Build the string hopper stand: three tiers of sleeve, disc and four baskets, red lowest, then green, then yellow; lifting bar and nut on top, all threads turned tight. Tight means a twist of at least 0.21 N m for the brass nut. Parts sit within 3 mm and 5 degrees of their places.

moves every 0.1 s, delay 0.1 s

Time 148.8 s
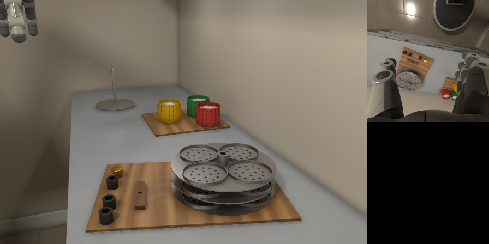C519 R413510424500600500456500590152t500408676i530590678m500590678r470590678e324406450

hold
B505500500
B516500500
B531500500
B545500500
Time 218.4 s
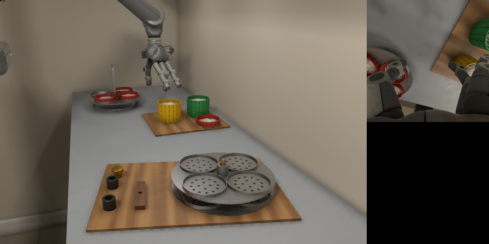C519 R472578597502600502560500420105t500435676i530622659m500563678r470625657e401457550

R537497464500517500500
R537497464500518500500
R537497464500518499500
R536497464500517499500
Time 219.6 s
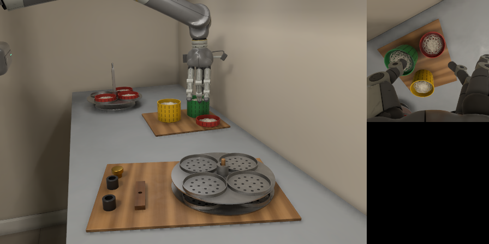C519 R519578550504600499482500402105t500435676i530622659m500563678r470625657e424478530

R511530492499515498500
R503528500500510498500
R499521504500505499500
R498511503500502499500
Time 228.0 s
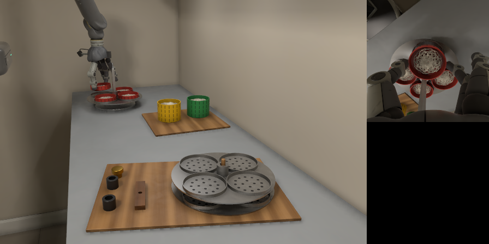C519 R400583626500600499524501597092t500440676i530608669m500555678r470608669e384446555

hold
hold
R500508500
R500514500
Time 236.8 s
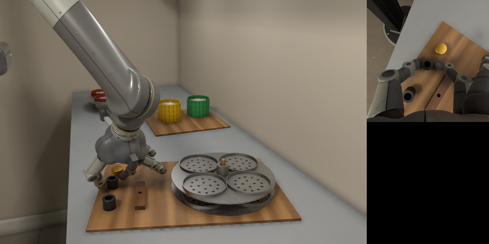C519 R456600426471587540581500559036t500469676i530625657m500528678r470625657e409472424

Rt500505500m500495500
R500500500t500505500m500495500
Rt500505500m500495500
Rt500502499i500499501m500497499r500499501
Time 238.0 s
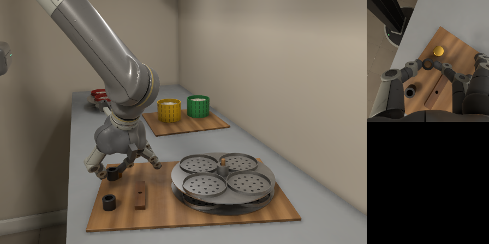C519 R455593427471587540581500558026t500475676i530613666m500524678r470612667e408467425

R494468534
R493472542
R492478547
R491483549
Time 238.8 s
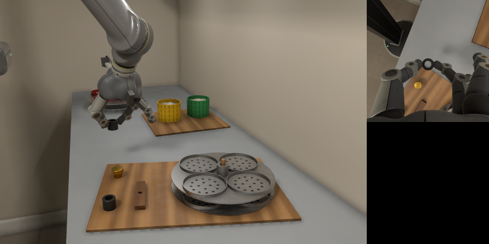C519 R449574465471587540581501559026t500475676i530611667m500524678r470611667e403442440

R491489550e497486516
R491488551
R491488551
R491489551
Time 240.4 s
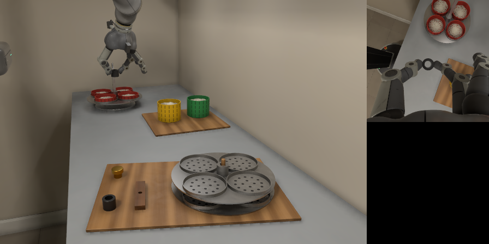C519 R434553556470587540581501559026t500475676i530611667m500524678r470611667e402424480

R490488551
R490488551
R490488551
R491490551
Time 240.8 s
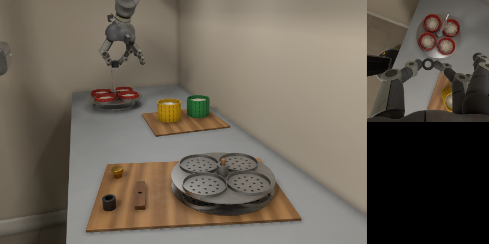C519 R430548579470587540581501559026t500475676i530611667m500524678r470611667e402424492

R491492551
R491494549
R491496545
R493500534
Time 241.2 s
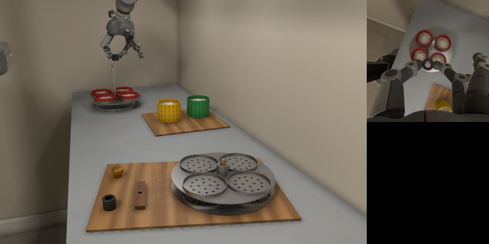C519 R426545601470587540581501559026t500475676i530611667m500524678r470611667e403427505

R495502523
R498502511
hold
hold
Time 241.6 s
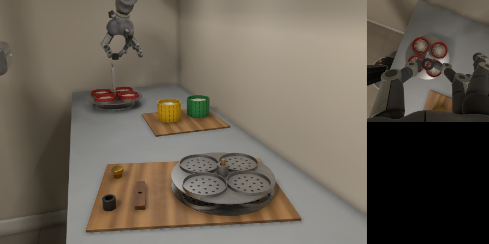C519 R424546610470587540581501559026t500475676i530611667m500524678r470611667e404430512

hold
hold
R494501508
R487502515
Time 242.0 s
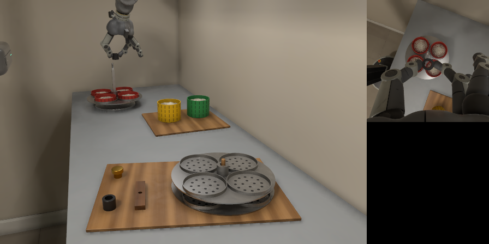C519 R424546610470587540581500558026t500475676i530611667m500524678r470611667e404430511

R485506518
R487510515
R493516508
R498521502
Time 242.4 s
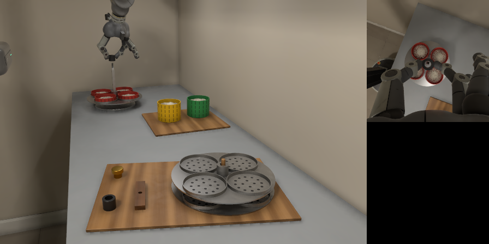C519 R418549617470587540581501559026t500475676i530611667m500524678r470611667e403432516

R500523500
R500525500e513514502
R500529500
R501534499
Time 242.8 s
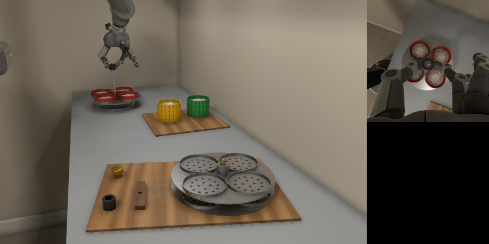C519 R418560618470587540581501559026t500475676i530611667m500524678r470611667e408437519

R500537500
R500536500
R500532499
R500527499
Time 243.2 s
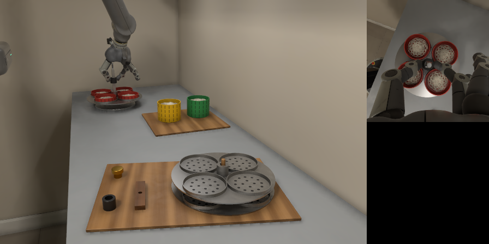C519 R418576618470587540581501559026t500475676i530611667m500524678r470611667e414447522

R500520500
R500513500
R500506499
hold
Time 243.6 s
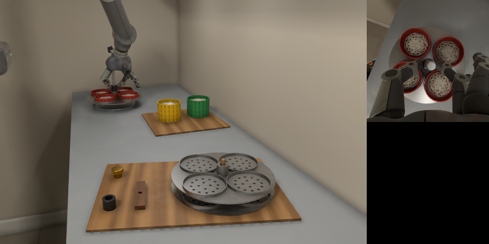C519 R419584618470587540581501559026t500475676i530611667m500524678r470611667e417453524

R500500500
hold
Rt500502500m500495499
Rt500501500m500498500
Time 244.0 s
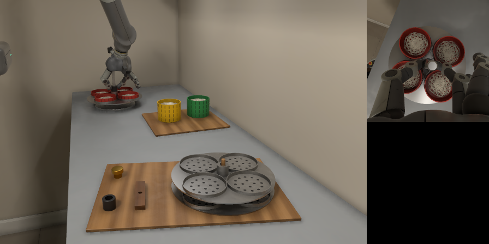C519 R419584617470587540581500559026t500475676i530611667m500524678r470611667e417453524

R500500499t500499500m500501500
Rt500498500m500502500
Rt500496500m500504500
R500500500t500495500m500504500
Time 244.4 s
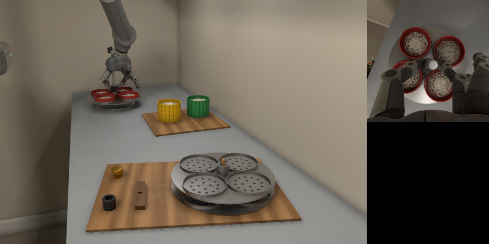C519 R419584617470587540581500559029t500473676i530611667m500525679r470611667e417453524

R501500499t500495500i500507495m500504500r500507495
R506496491500501500500i500510493r500510493
R512491481500503500500i500511492r500511492
R519490469500506500500i500507494r500507494
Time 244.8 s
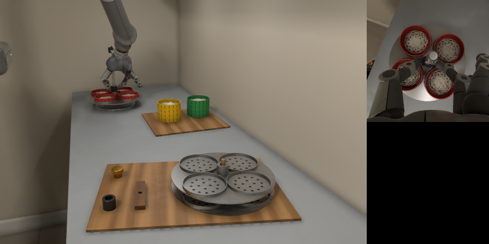C519 R420583615471587541582500558038t500468676i530619662m500530679r470618662e418453523

R523492460500508500500r500504496
R526494456499509500500i500502498
R526496455499509500500i500505496r500503497
R526497454499509499500i500505496r500503497
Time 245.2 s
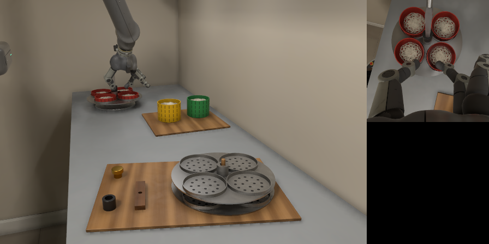C519 R431580597477587544588500547039t500468676i530621661m500530679r470619662e419446510

R526498454498509499500r500503497
R526498455498510500500r500503497
R526499455499510500500r500503497
R526500454499509500500r500503497
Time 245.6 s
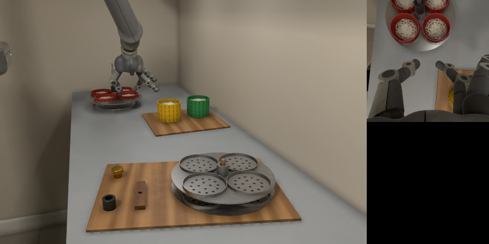C519 R442579577484588545594500533039t500468676i530624658m500530679r470617663e418442496

R526499454498509500500
R526499455498509500500r500505496
R526500456498509499500r500506495
R527500455498509499500
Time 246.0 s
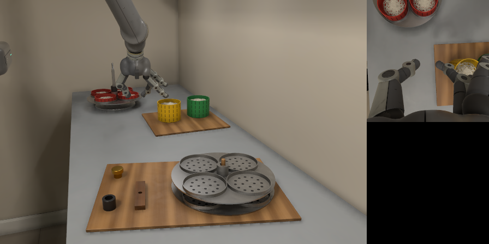C519 R454579556491589545598500519039t500468676i530623658m500530679r470617664e417440483

R526499454498509500500r500505496
R526499455498509500500r500505496
R526499455498509500500r500505496
R527499455498509500500r500503497
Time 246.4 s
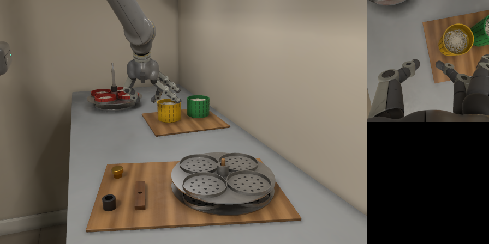C519 R466579536498590543600500505039t500468676i530623658m500530679r470622659e415439474

R526499455497509500500
R526500455497509500500
R526499455498509500500
R527499455498509500500
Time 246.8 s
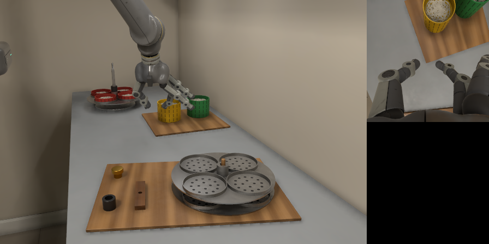C519 R477578516503592540600500491039t500468676i530623658m500530679r470624657e415439468

R527499455498508500500
R526499456498508500500
R526499456498509500500
R527499455497509500500
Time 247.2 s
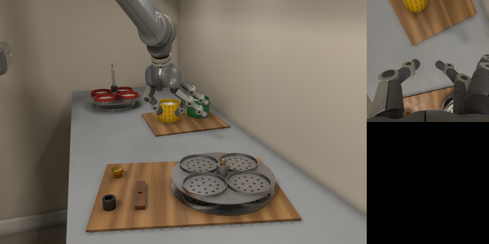C519 R489578495508593537598500478039t500468676i530623658m500530679r470624657e415442462

R527499455497508500500
R526499455498508500500
R526499455498508500500
R526499455498508500500
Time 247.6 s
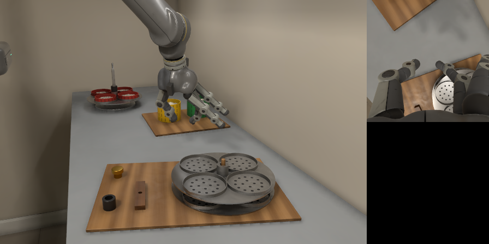C519 R501577475511594533594500466039t500468676i530623658m500530679r470624657e418447458

R527499456498508500500
R526500456498509500500
R526500455498509500500
R525501454497509501500
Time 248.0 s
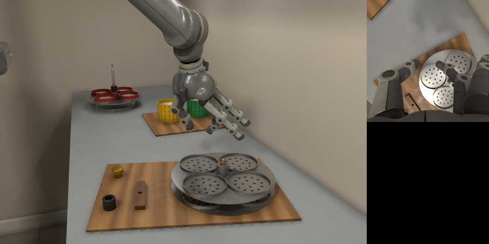C519 R512577455514595529589500454039t500468676i530623658m500530679r470624657e421456454

R525503454497509501500
R522508457498510500500
R518511460498511500500
R510513470499509500500
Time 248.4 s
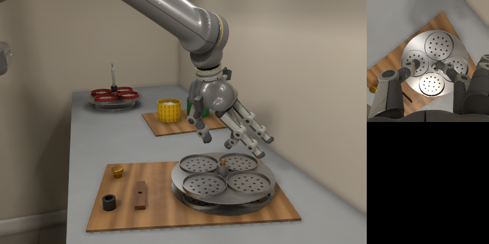C519 R522579435516596523581501442039t500468676i530623658m500530679r470624657e426471450

R504513483499507500500
R501508492
R500502498499501499500
hold
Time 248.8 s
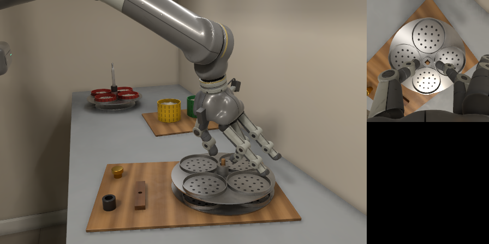C519 R524584427517596521576500435039t500468676i530623658m500530679r470625657e427480448

hold
R500500501
hold
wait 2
R500508500
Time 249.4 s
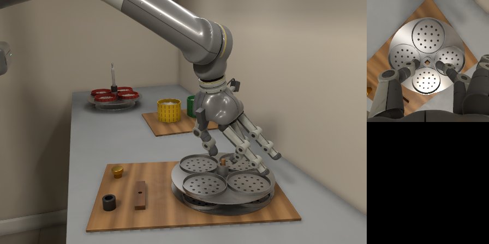C519 R524584428518596521576500435039t500468676i530623658m500530679r470625657e427479448

R500516500501501500500
R500519500
R501514500
R500508500
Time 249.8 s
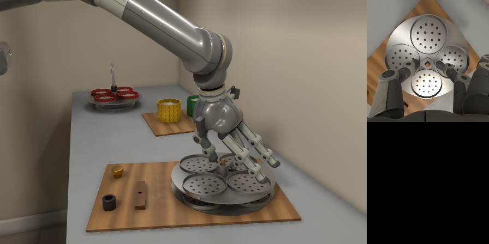C519 R524589428518596521575500434039t500468676i530623658m500530679r470625657e428484447

hold
hold
hold
Rt500506499m500494499
R500501500
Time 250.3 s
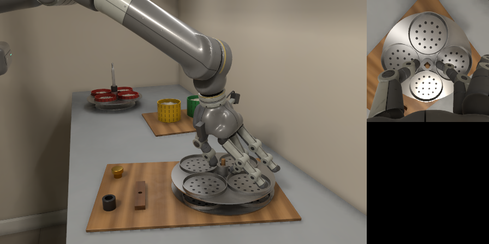C519 R524591428518596521575500434039t500468676i530623658m500530679r470625657e428485447

Rt500506500m500494500
Rt500502500m500495500
Rm500499500
Rt500506498i500499500m500492497r500497503
Rt500511496i500496503m500484494r500493506
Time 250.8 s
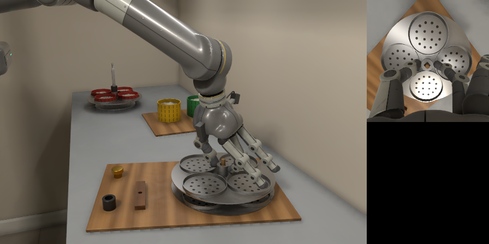C519 R524592427518596521575500434029t500472676i530623658m500525679r470624657e428485447

Rt500514495i500492506m500479492r500493506
Ri500493505m500482493r500492506
Rt500513496i500495503m500481493r500492506
Ri500499501r500492506
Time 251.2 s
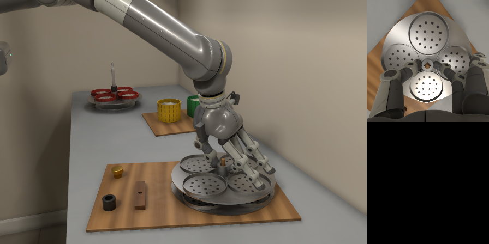C519 R524592427518596521575500434024t500474675i530609669m500522677r470616664e428486447

R500498501i500501499r500492505
R500489501r500492505
R500478500i500501499r500492505
R500470500i500497502r500492505
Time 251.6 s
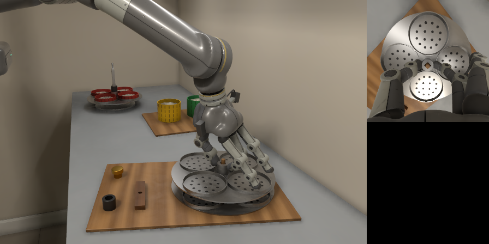C519 R525589428518596521575500434024t500474675i530608670m500522677r470606671e428484448

R498469501i500495503
R494474510499499500500
R488479522e493463507
R481483535500498501500i500498501e488458510
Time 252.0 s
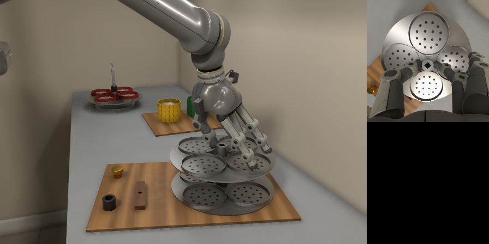C519 R523578431518596520576499435024t500475675i530603673m500522677r470600675e426473449

R476485542500497501500
R474487546
R474489545500498500500i500498501
R474489546500497500500
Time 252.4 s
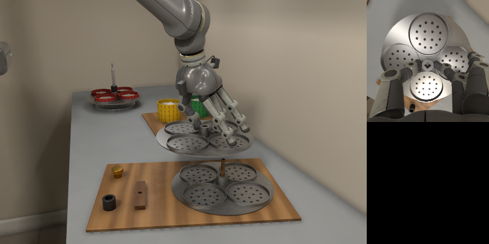C519 R513572449518596521578499437024t500475675i530602673m500522677r470600675e421454455

R474489545500497501500
R475489546501498501500
R475489545501498501500i500498501
R474489545500497501500
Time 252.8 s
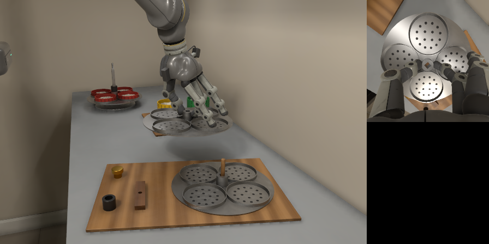C519 R502568470517596522580499440024t500475675i530601674m500522677r470600675e414440464

R474489545500497501500
R474489546500497501500
R474489545
R474488545501498500500
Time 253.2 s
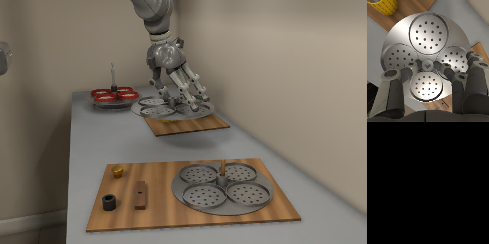C519 R490564490516596522582499443024t500475675i530599675m500522677r470600675e408431474

R474488545501497500500
R474489545500497501500
R475489546500497501500
R475489546500497500500
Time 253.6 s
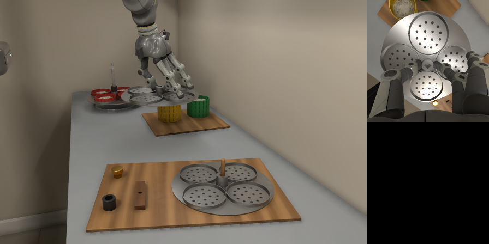C519 R479559511515596523584500446024t500475675i530599675m500522677r470600675e401423483

R474489545500497500500
R473489545
R474489545501498501500
R474489545501497501500
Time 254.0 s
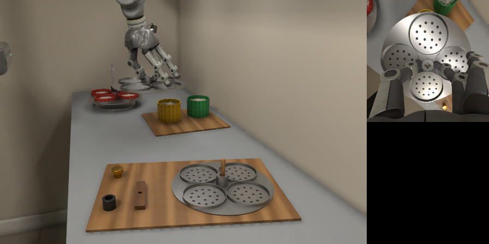C519 R468555531514596523586499449024t500475675i530599675m500522677r470600675e393418493

R474488545500497501500
R474489545500497500500
R474489545500497500500
R474490544500497500500
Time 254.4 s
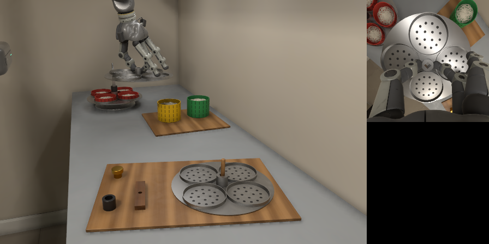C519 R456551551513596524588500453024t500475675i530599675m500522677r470600675e386415501

R475490545501497500500
R474490545
R474490545500498501500
R474490546500497500500
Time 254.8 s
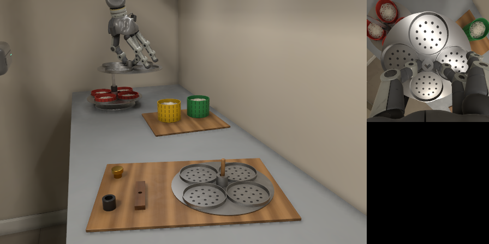C519 R445547572512596524590500456024t500475675i530599675m500522677r470600675e380413509

R474491546500497500500e492501516
R473493545500498500500e494503516
R474493545501498500500e493504518
R474494545501497500500
